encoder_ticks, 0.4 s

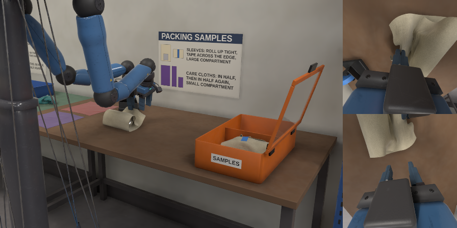R joints -3 5 108 13 -100 -84, 501 -142 127, 20 24 -95, 98 0 21, 45. L joints -26 24 76 -2 -94 -66, 549 -7 87, 10 0 -100, -99 4 -10, 2. Torso joints 766. Base. Camera -858 -1202 560, 80 53 -27, 55 -83 0
2011,2106,3271,2198,915,1087,45,1747,2318,2913,2020,973,1296,2,766,0,0,2048

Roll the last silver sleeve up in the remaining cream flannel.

2011,2106,3272,2198,915,1087,45,1705,2207,3116,1985,938,1329,2,766,0,0,2048
